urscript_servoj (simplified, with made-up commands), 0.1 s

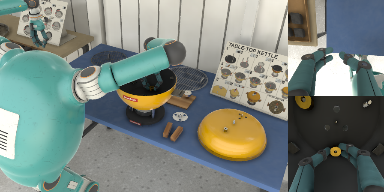R joints 126 81 -108 113 -78 69 136, 475 -265 121, 1 0 -100, -11 99 0, 23, tips 0 -22 146, 12 15 147, -12 20 147. L joints 96 111 -54 123 -66 95 -48, 370 368 251, 0 -1 -100, 2 -100 1, 14, tips 0 16 145, 12 -15 146, -12 -15 146. Torso joints 404. Base. Camera -687 -913 987, 71 42 -57, 51 -86 -1
right: servoj([2.2054, 1.4113, -1.8790, 1.9643, -1.3569, 1.2122, 2.3799])
right: rq_move(209)
right: set_thumb([0.000, -0.022, 0.146])
right: set_index([0.012, 0.015, 0.147])
right: set_middle([-0.012, 0.020, 0.147])
left: servoj([1.6713, 1.9345, -0.9355, 2.1436, -1.1494, 1.6582, -0.8434])
left: rq_move(226)
left: set_thumb([0.000, 0.016, 0.145])
left: set_index([0.012, -0.015, 0.146])
left: set_middle([-0.012, -0.015, 0.146])
set_torso([0.404])
set_base([0.000, 0.000, 0.0000])

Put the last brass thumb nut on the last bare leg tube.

right: servoj([2.1813, 1.4113, -1.8490, 1.9667, -1.3742, 1.2192, 1.8700])
right: rq_move(195)
right: set_thumb([0.000, -0.025, 0.145])
right: set_index([0.012, 0.021, 0.146])
right: set_middle([-0.012, 0.024, 0.147])
left: servoj([1.6698, 1.9339, -0.9368, 2.1438, -1.1505, 1.6570, -0.8434])
left: set_thumb([0.000, 0.017, 0.145])
left: set_middle([-0.012, -0.016, 0.146])
set_base([0.000, 0.000, 0.0003])
